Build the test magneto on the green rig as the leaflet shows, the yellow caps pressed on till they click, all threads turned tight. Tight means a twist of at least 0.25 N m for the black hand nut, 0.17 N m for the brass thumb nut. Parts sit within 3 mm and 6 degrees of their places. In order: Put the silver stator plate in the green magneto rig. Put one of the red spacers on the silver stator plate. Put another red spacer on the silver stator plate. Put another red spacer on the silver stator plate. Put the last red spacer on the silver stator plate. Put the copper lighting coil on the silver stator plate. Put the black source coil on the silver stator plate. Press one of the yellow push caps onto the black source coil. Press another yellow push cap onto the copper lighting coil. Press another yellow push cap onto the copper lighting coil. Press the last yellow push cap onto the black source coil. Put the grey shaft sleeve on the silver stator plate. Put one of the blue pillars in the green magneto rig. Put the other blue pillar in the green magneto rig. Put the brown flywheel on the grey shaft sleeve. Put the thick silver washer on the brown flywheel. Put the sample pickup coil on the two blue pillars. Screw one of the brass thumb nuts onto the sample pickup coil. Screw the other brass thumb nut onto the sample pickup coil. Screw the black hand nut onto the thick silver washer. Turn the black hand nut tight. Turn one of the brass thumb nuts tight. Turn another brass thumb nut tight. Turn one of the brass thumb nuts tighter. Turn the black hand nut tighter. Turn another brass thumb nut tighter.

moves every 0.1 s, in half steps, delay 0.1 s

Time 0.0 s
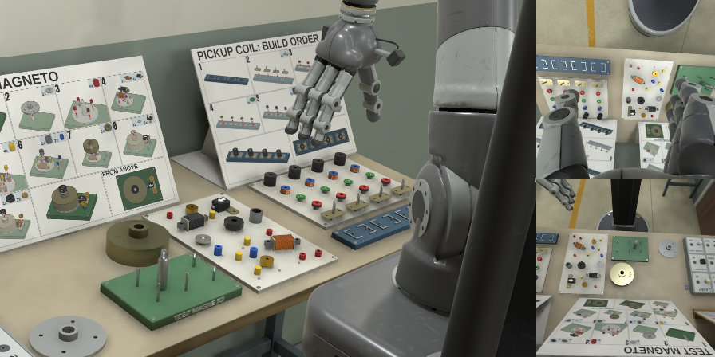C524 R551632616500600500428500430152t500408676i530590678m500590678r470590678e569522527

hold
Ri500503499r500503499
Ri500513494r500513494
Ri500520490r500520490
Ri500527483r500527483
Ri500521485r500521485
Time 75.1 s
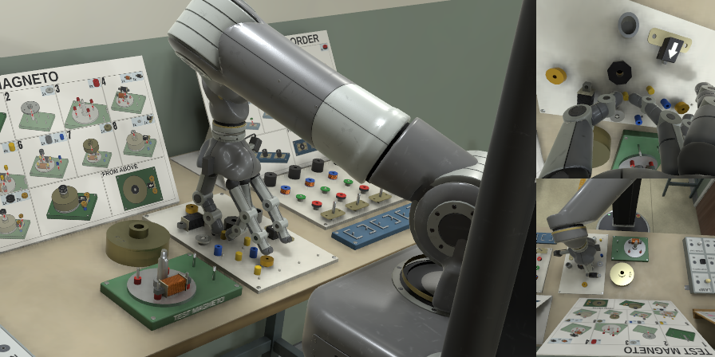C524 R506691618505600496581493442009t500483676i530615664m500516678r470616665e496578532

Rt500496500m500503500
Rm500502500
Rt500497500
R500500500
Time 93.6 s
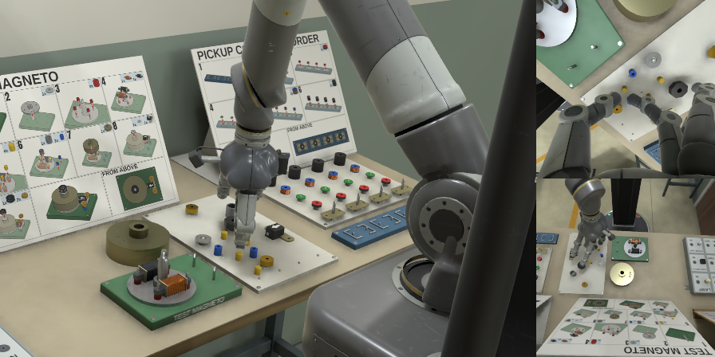C524 R513684599499600507492493599016t500479675i530620661m500518678r470621660e524540530

R500506500t500499501i500503497r500504496
Ri500503497r500503497
Ri500503497r500503497
R500502500r500504496
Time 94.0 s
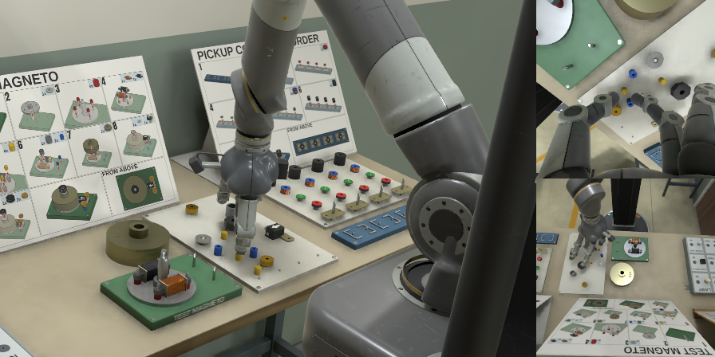C524 R513685599500600507493493599019t500478676i530618663m500520678r470622660e524541530

R500514500i500503497
R500526500
R500528500i500505496r500503497
R500524498i500506495
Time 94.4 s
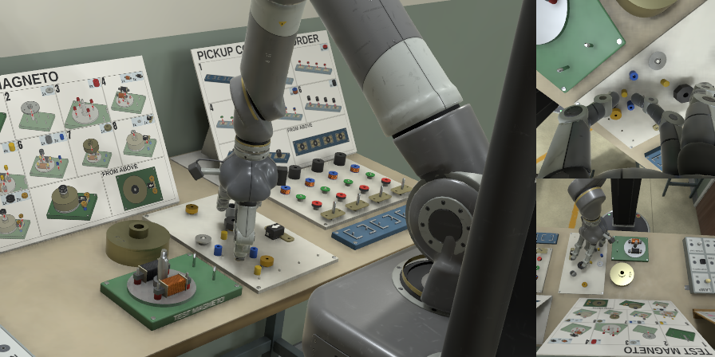C524 R513689599500600507493493600019t500478676i530616664m500520678r470621660e523543533

R500512500i500506495
Ri500505496
Ri500505496r500503497
Ri500505496
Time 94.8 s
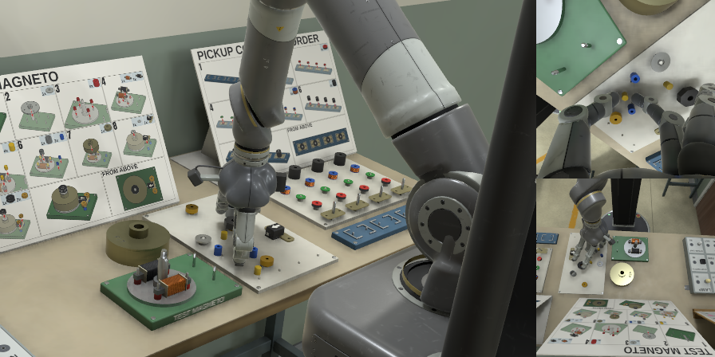C524 R513691599500600507493493600018t500478676i530622660m500520678r470621661e522544534

hold
Rr500503497
R500500500
Rr500503497
Rr500503497
Rr500506494
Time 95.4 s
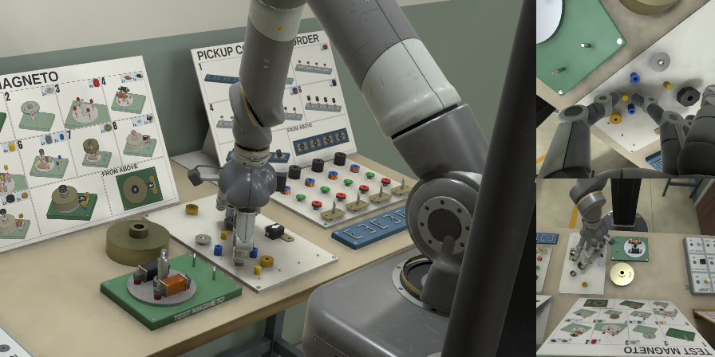C524 R513691599500600507493493600018t500478676i530625657m500520678r470618663e522544534

Rr500507494
Rt500504500m500495500
Rt500505500m500494500
Rt500505500m500494500
Rt500505500m500494499
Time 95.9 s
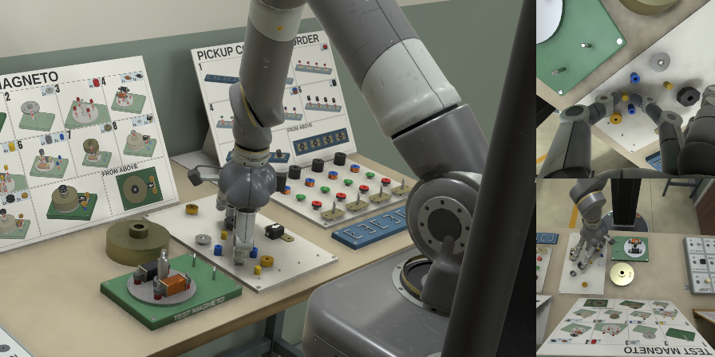C524 R513691599500600507493493599011t500481676i530625657m500515679r470624658e522544534

Rt500501500m500498499
Rt500501499i500497503m500496498r500498501
Ri500495504r500497503
Rr500497502
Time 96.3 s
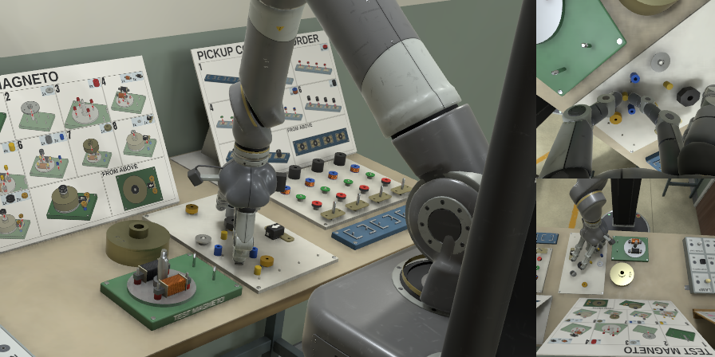C524 R513691599500600507493493599008t500482676i530623658m500514678r470622660e522544534

R500498500i500497502m500497499
R500492500t500502499i500496503r500501499
R500486500
R497478497500498500500
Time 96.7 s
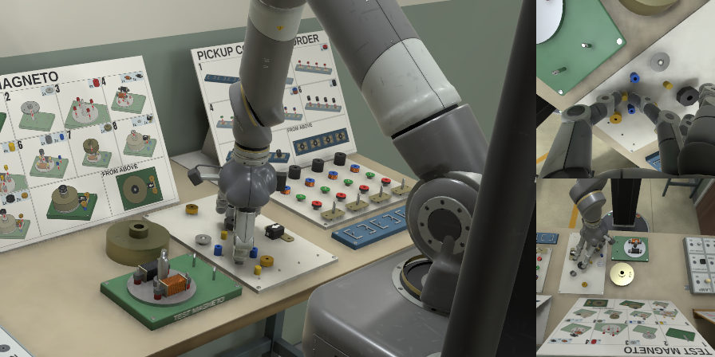C524 R513689599499600507493493599008t500482676i530618662m500514678r470616664e523543533

R492472492500494500500
R480474483500484500500
R465478473500474500500
R454480462500466500500
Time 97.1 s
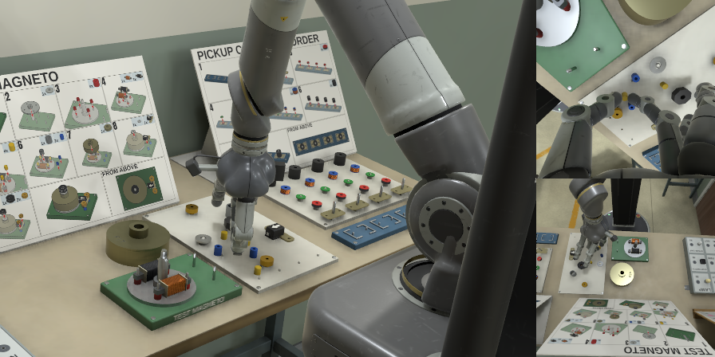C524 R510684596499600507484493598008t500482676i530616664m500514678r470617664e524539528

R443478453500460500500
R435478447500454500500
R431476446500450500500
R436478449499454498500
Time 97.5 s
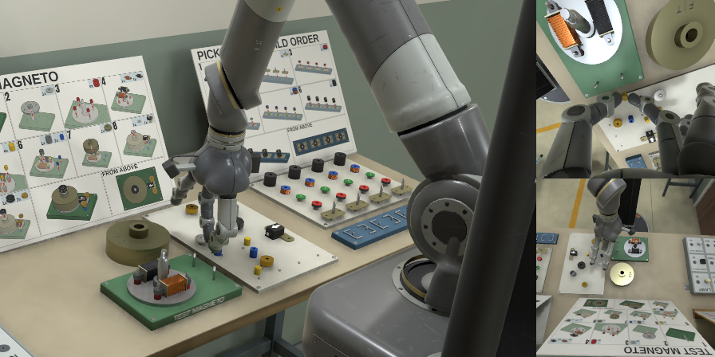C524 R497679586496600507453492588008t500482675i530616664m500514678r470617664e525534521

R443480453498458500500
R452486461500466500500
R462492470500474500500
R476506482500482500500
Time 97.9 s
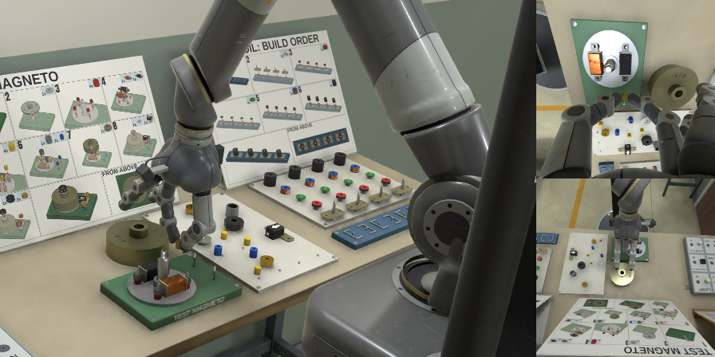C524 R485675576495600506430493571008t500482675i530616664m500514678r470617664e525533517

R488518491
R497514497498498501500
hold
hold
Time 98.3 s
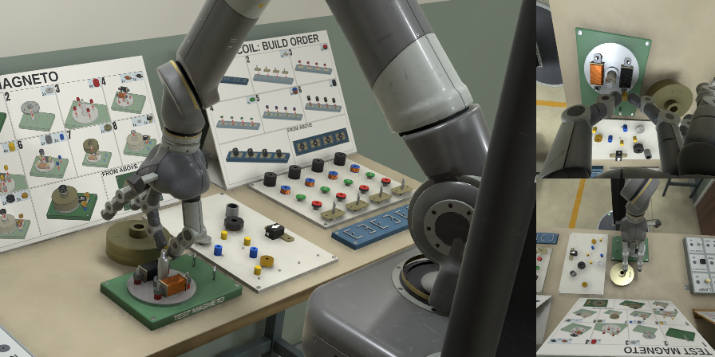C524 R483678574495600504425493566008t500482675i530616664m500514678r470617664e524534518

hold
R500510500
R502520500
R502520500
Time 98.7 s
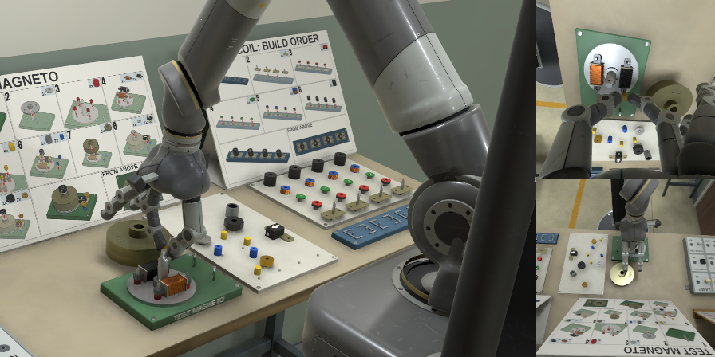C524 R483679574494600504425493566008t500482675i530616664m500514678r470617664e523535519

R500516500
R500508500
hold
hold
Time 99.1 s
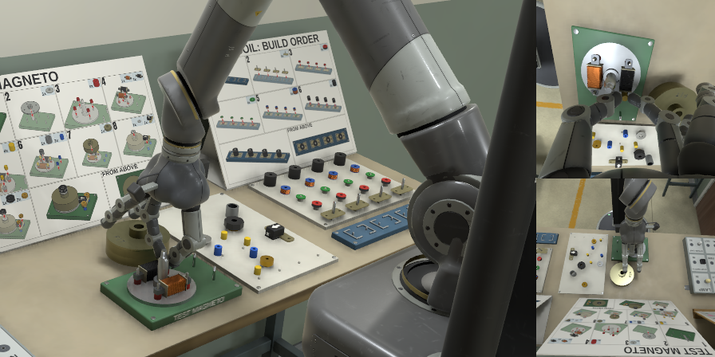C524 R483682574494600504425493566008t500482675i530616664m500514678r470617664e523536520

Rt500501500m500498500r500502498
Rm500499500r500501499
Rt500499500m500501500r500501500
Rt500498500m500502500
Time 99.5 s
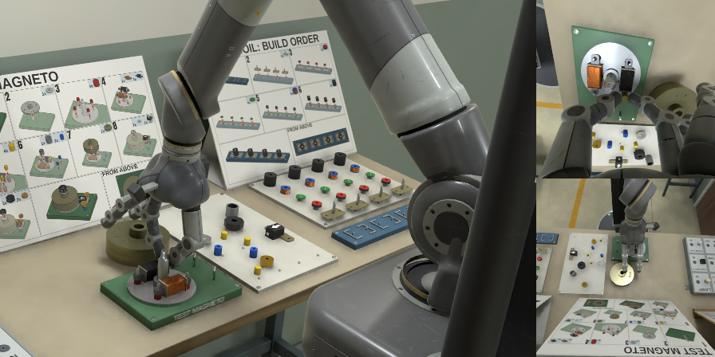C524 R483682574494600504425493566009t500482676i530616664m500514678r470615665e523536520

Rt500496500m500503500
Rm500503500r500501500
Rt500499500i500503498m500504500r500503498
Ri500506496r500505496
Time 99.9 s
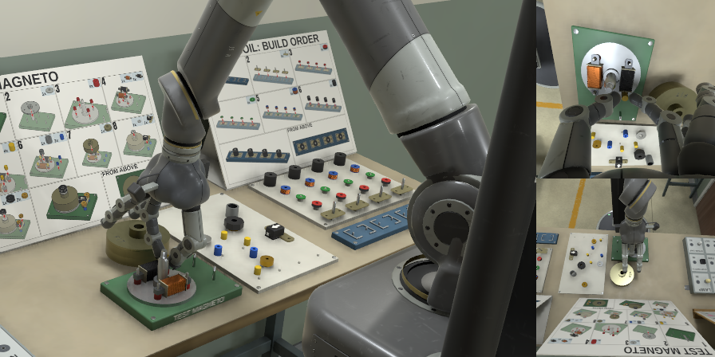C524 R483682574494600504425493566015t500478676i530616664m500517678r470617663e523536520

R500498500i500506495r500505495
R498484501i500504496r500505496
R494472507t500499500i500504497r500504496
R484478517i500503497
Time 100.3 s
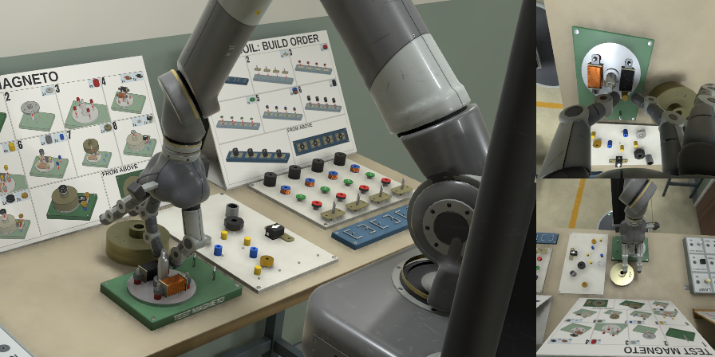C524 R483680574494600504425493566018t500479676i530620661m500520679r470620661e524535519

R476498523i500504496r500505496
R481514518i500502498r500503497
R492518506r500504496
R500518500502500500500t500502500r500502498
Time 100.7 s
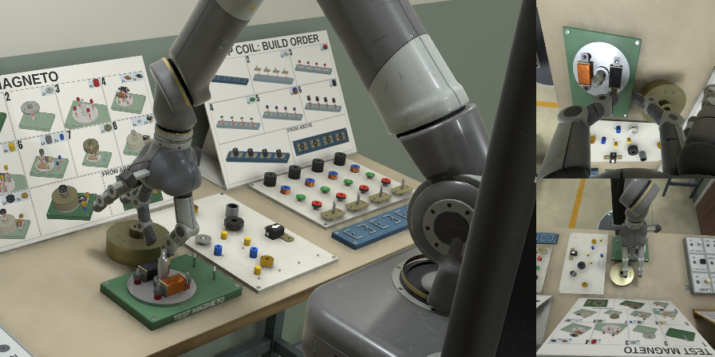C524 R479679578495600504426494566020t500477676i530624657m500520679r470623658e521537521

hold
hold
R497498503
R501482504501498502500t500500502
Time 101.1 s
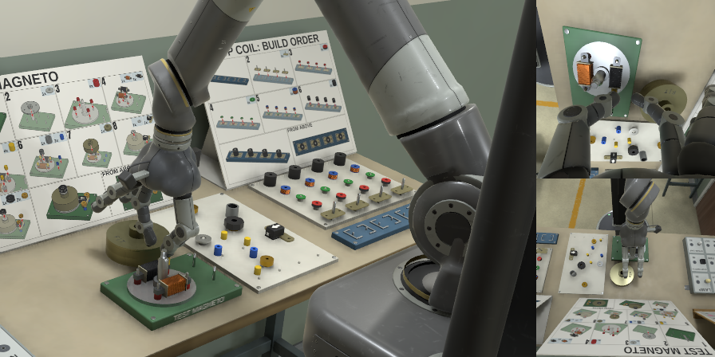C524 R479679578496600504426494566018t500478675i530624657m500520679r470625657e521537520

R527476507501492502500t500500501
R561480511502486500500e534476502
R590498520500480500500
R607514526500474500500
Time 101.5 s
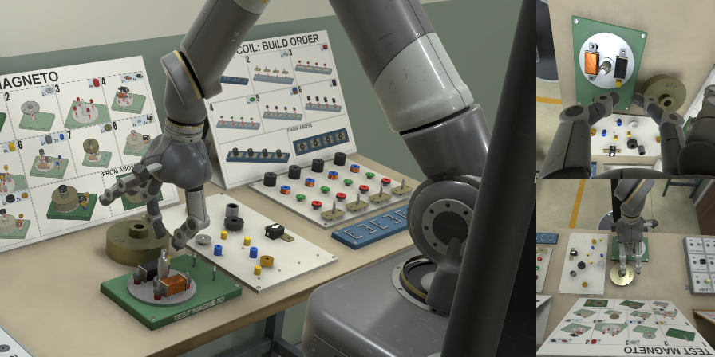C524 R488675580494600505421493560018t500478676i530624657m500520679r470625657e529532522

R617520528500472500500
R615518526500474500500
R600518520500478500500
R580520518500482498500
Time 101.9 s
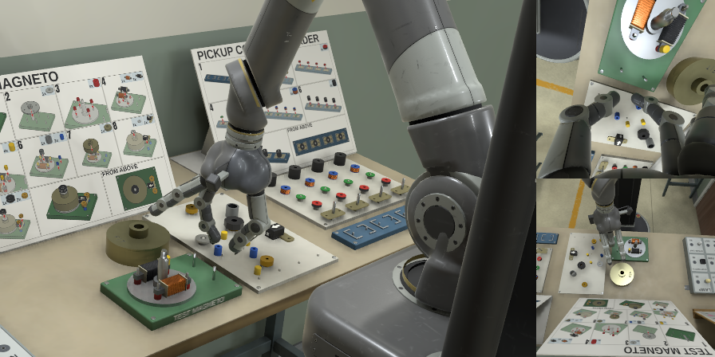C524 R513679586493600503410492543018t500478676i530624657m500520679r470625657e542530531

R551524512500488498500
R523528506
R508518502
R502506500500500500500
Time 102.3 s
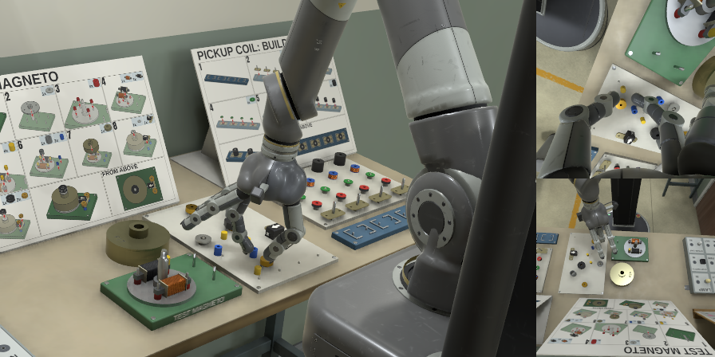C524 R522684588494600503407493536018t500478676i530624657m500520679r470625657e544532536

hold
hold
R500514500
R500528500
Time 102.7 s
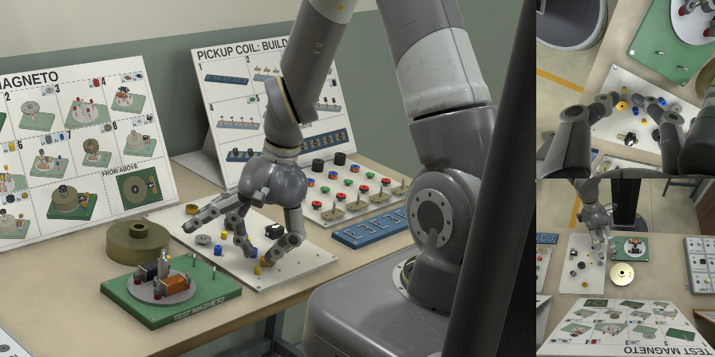C524 R522685588493600503407493536018t500478676i530624657m500520679r470625657e544533537

R498530500
R498524500
R500512500500498500500
Rt500499500
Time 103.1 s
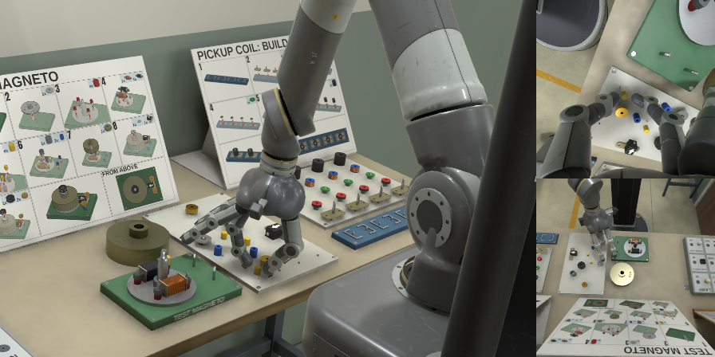C524 R522690588494600503407493536018t500479676i530624657m500520679r470625657e543536540

R500502500500500500500t500499500
hold
hold
Rt500498500
R500500500
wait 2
Rt500504500m500494499
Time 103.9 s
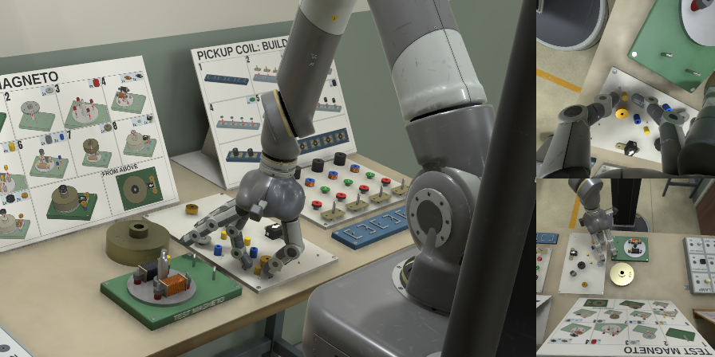C524 R522691588494600503407493535019t500478676i530624657m500520679r470625657e543536540

hold
Rt500504500m500494500
Rt500504500m500495500
Rt500504500m500495500
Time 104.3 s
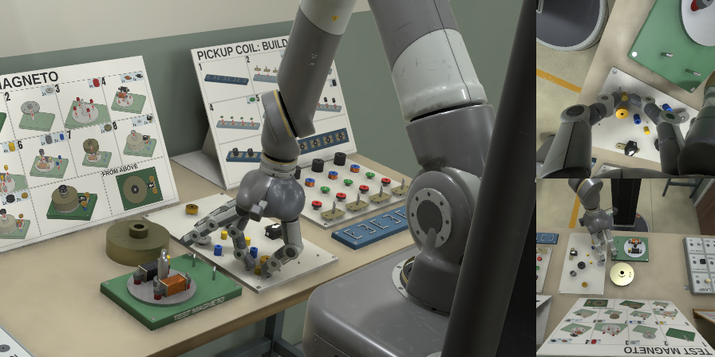C524 R522691588494600503407493535008t500482676i530624657m500513679r470625657e543536540

Rt500501500i500499501m500497499r500498501
Ri500496504r500495504
Ri500494505r500495505
R500496500t500501499
R500488500r500495504
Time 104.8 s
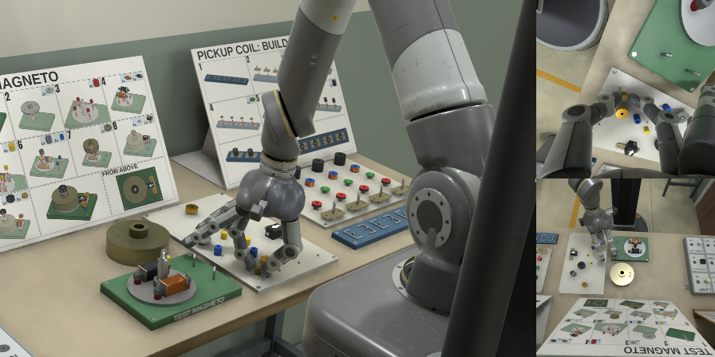C524 R522690588494600503407493535009t500481676i530619662m500513678r470621661e543535540

R497480497500502500500t500503499i500497502m500496499r500499501
R493472494
R480472483500506500500
R462474470500514500500
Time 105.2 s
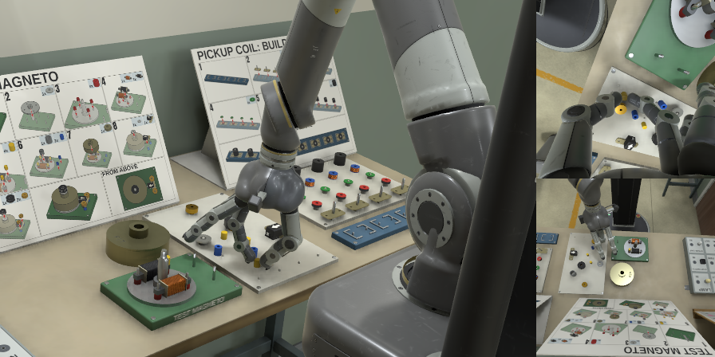C524 R520685586493600503408493538008t500482676i530616664m500513679r470619662e543532535

R445476456500518500500
R433474447500522500500
R428474441500526500500
R426472441498526500500
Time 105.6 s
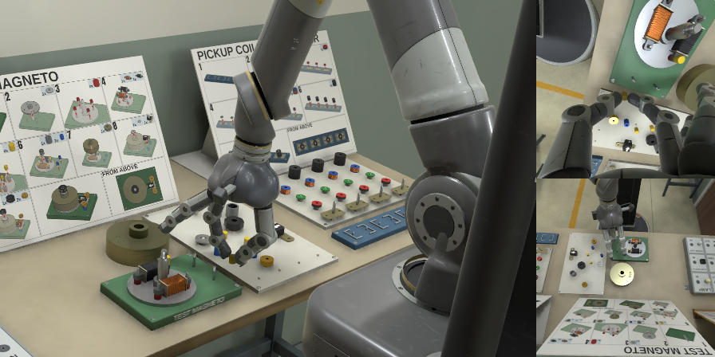C524 R506679575494600504415492553008t500482676i530616664m500513679r470619662e537529523

R433476447498522500500e467494441
R443484455500518500500e471496450
R459496467500514500500
R478512482500508500500
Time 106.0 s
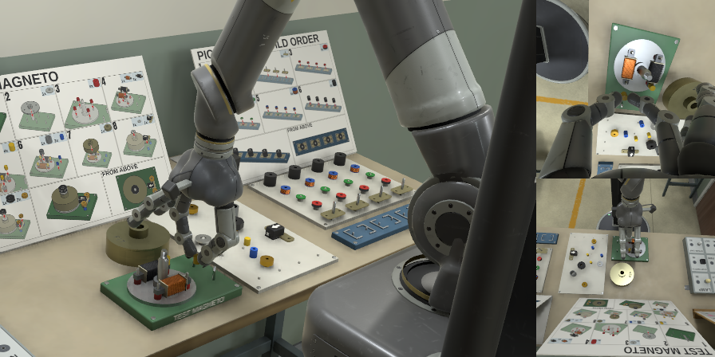C524 R494676565495600505424493565008t500482676i530616664m500513679r470619662e531528512

R491518494
hold
hold
R500500498
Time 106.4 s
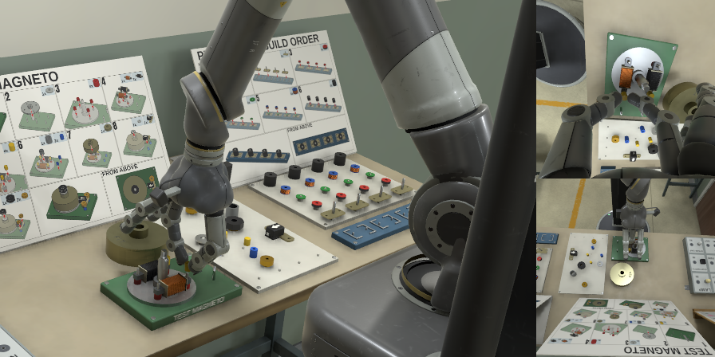C524 R493678564495600505425493566008t500482676i530616664m500513679r470619662e529529513

hold
R500506500
R500514502
R499518504
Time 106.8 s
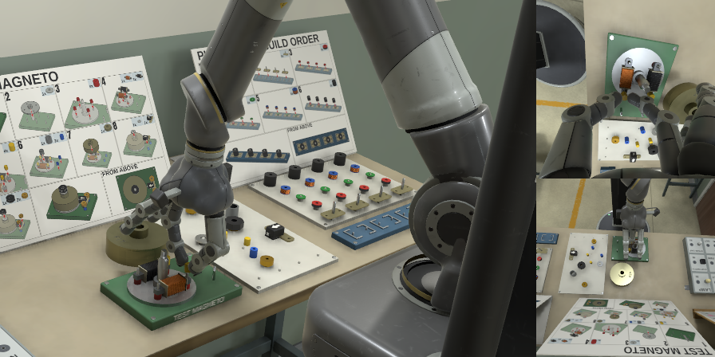C524 R492679564495600505425493566008t500482676i530616664m500513679r470619662e528530514

R500516502
R500512502
hold
R500500500
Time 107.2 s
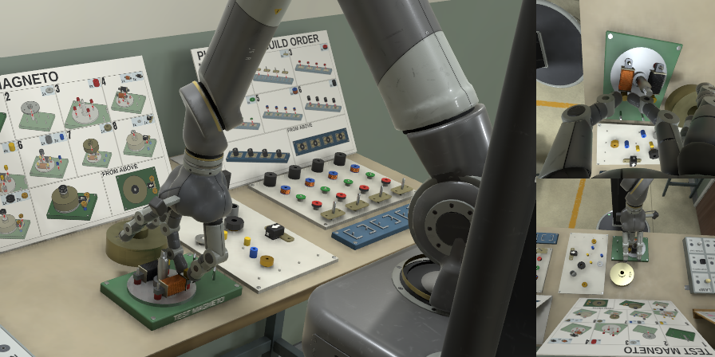C524 R492682565495600505425493566007t500482676i530616664m500512678r470619662e527531515

hold
hold
Rt500501500m500498499
Rt500501500m500499500
Rt500499500m500501500
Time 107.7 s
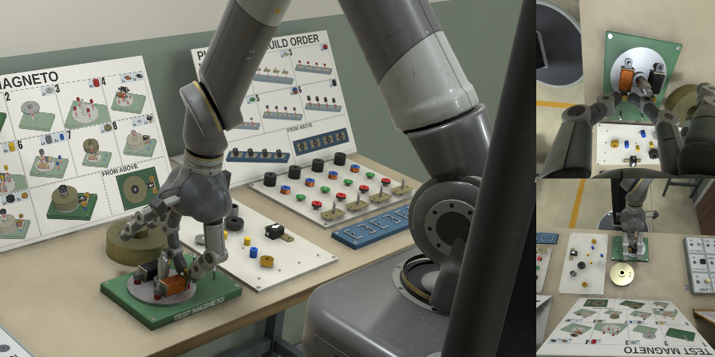C524 R492682565495600505425493566009t500482676i530616664m500514679r470619662e527531515

Rt500497500m500502500
Rt500496500m500504500
Rt500496500
Rt500498500i500503498m500505500r500502498
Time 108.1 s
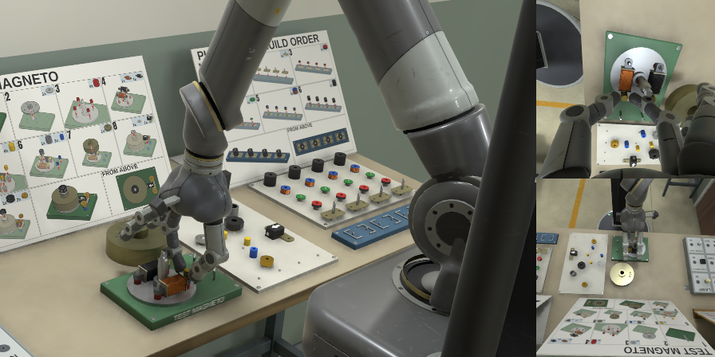C524 R492682564495600505425493566015t500478676i530616664m500517679r470619662e527531515

Rt500500499i500506496m500503499r500503497
Rt500501500i500506495r500504496
Ri500504496
R502494499i500503497
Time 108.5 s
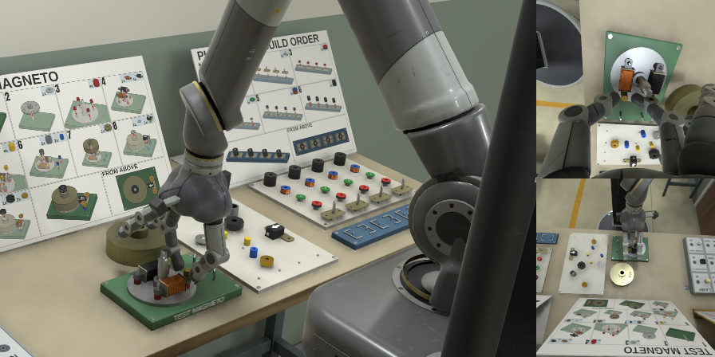C524 R492682565495600505425493566018t500478676i530622659m500520678r470619662e527531515

R505482495r500503497
R513482489
R521494482r500503497
R518508484r500503497
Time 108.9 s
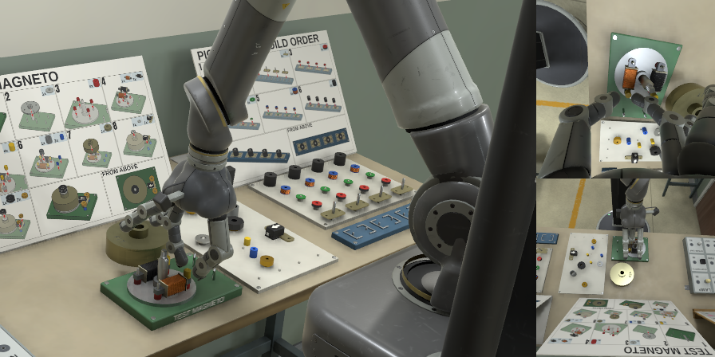C524 R495679562495600505425493566018t500478676i530624657m500520678r470617664e530528513

R510516492
R505516497m500497500r500505496
R503514497m500496500r500506495
Rm500495500r500506495
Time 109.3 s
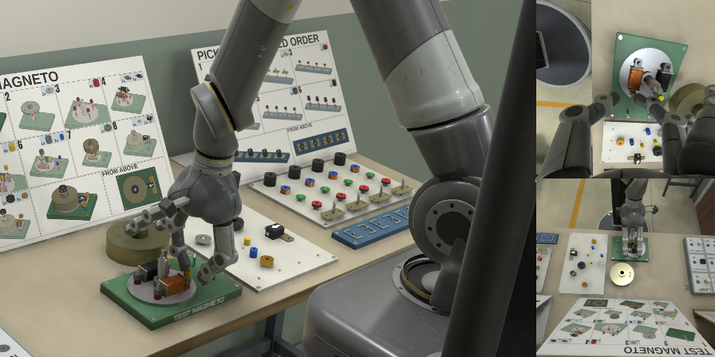C524 R496680562494600506425491565021t500478676i530624657m500523678r470618663e530528513

Rm500494500r500505496
Rr500505496
R505504495t500499500r500505496
R505488495
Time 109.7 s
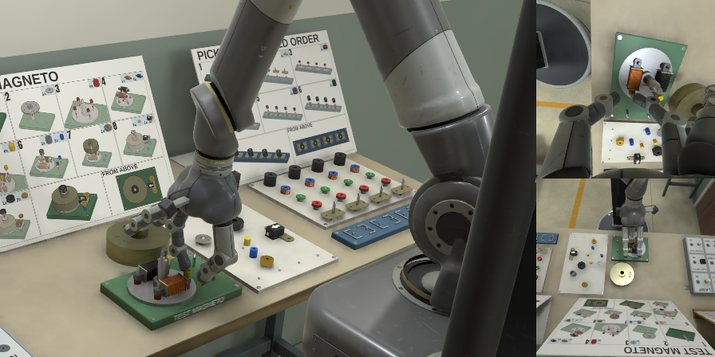C524 R496680561494600506425491565021t500478676i530624657m500523679r470623659e530528513

R505478512m500493500
R509474539499502498500m500492499
R513484571498504500500m500500499
R517500599498504500500m500503500
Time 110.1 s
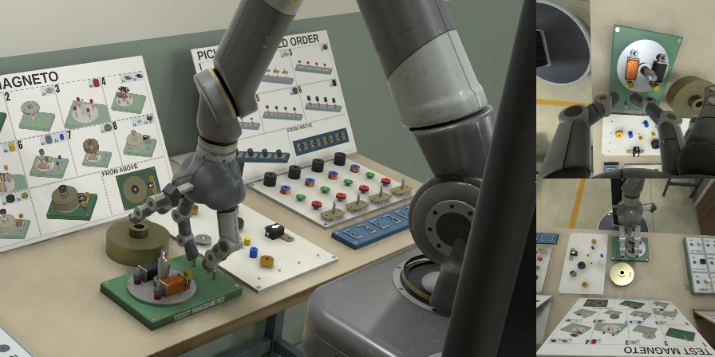C524 R498676569495600505426493567016t500478676i530624657m500517678r470624657e532528515

R521512616500504500500
R522514621500506500500m500502500
R524514621500506500500
R524514621502506500500
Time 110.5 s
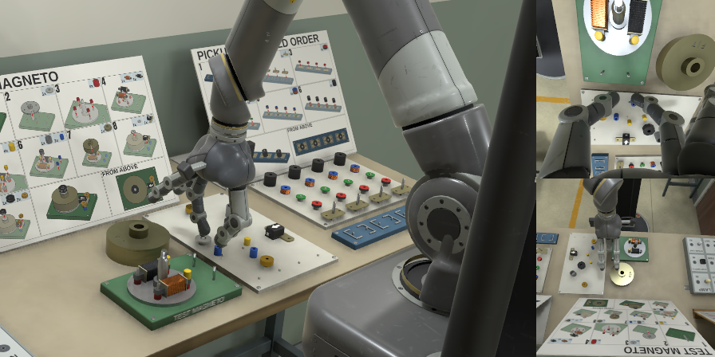C524 R502678595495600504428494569019t500478676i530624657m500520678r470625657e530536531

R521514608502504500500
R517512591502504500500
R511516564
R506524534
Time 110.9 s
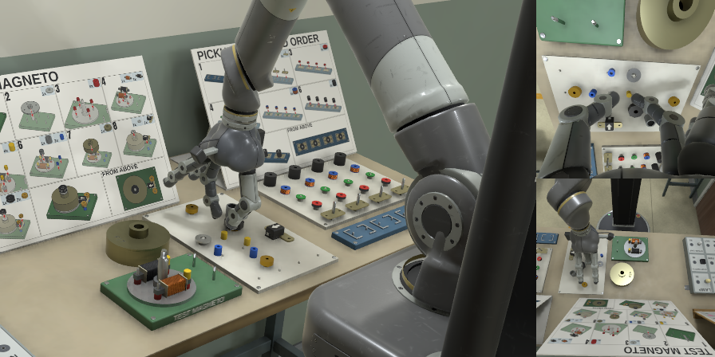C524 R506682616496600504430494571019t500478676i530624657m500520678r470625657e530545543

R503522513
hold
hold
R498500500
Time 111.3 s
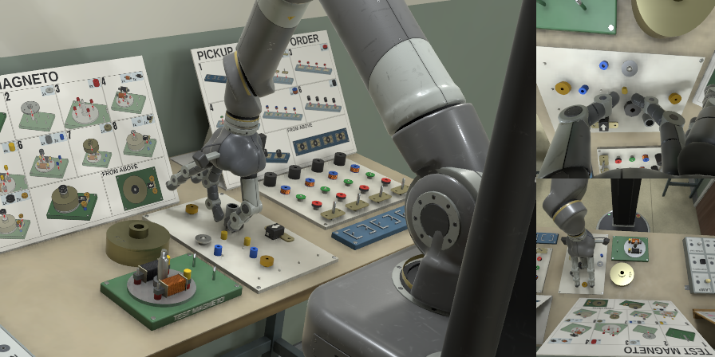C524 R506685617495600505430493572019t500478676i530624657m500520678r470625657e530547545

hold
R500508500
R500522500
R500530500e489518510
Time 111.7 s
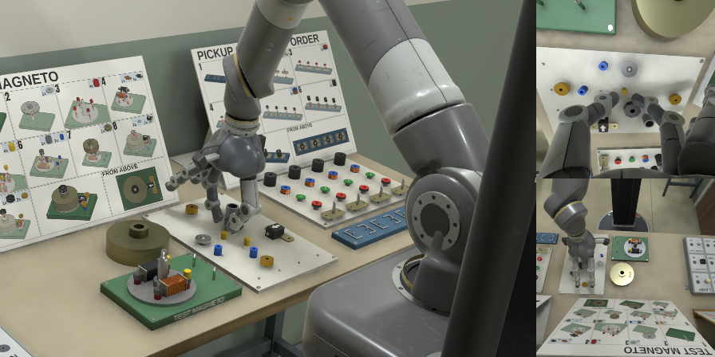C524 R506687617495600505430493571019t500478676i530624657m500520678r470625657e529549546

R500528502e490516508
R500518500
hold
R500504500
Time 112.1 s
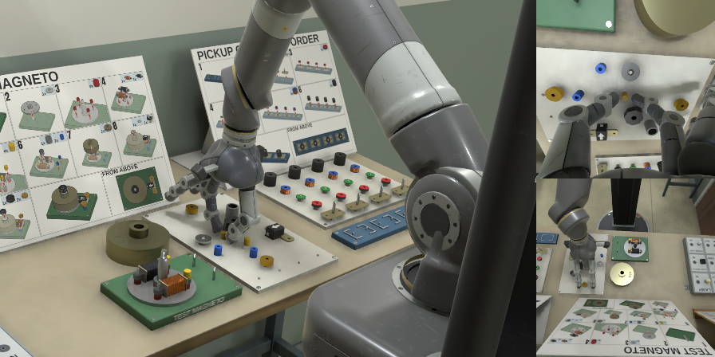C524 R506691617496600505430493571018t500478676i530624657m500520678r470625657e528551547

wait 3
R498502500
hold
hold
Rt500505500m500495500
hold
Rm500495500
Rt500505500m500495500
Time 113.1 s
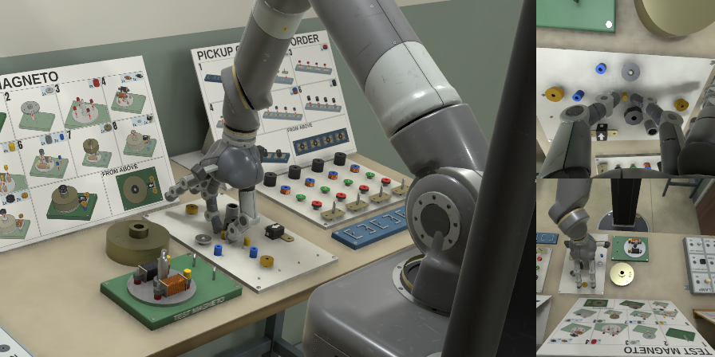C524 R506691617496600505430493571011t500482676i530624657m500516678r470625657e528551547

Rm500495500
Rt500501499i500499501m500497498r500499501
R500502502i500496504m500497498r500496503
Ri500495504r500496504
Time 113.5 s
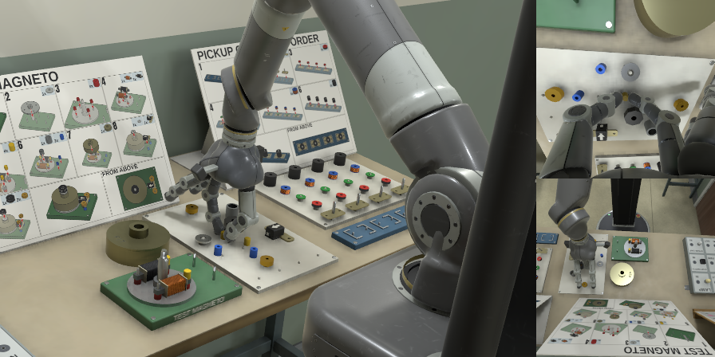C524 R506691617495600505430493571009t500482676i530623658m500514678r470623658e528551547

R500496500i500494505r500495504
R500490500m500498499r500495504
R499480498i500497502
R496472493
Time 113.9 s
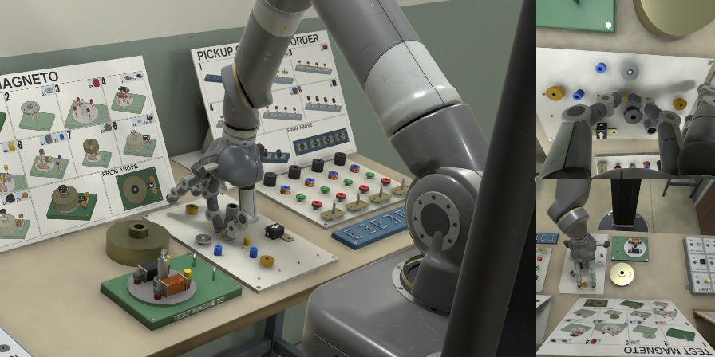C524 R506689617495600505430493571009t500482675i530617663m500514678r470617663e528550546

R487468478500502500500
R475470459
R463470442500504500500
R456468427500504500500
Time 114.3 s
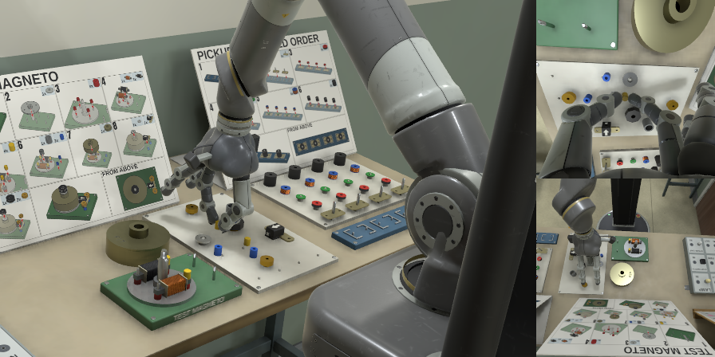C524 R501682609495600505432493573008t500482675i530616664m500514677r470617663e527544538

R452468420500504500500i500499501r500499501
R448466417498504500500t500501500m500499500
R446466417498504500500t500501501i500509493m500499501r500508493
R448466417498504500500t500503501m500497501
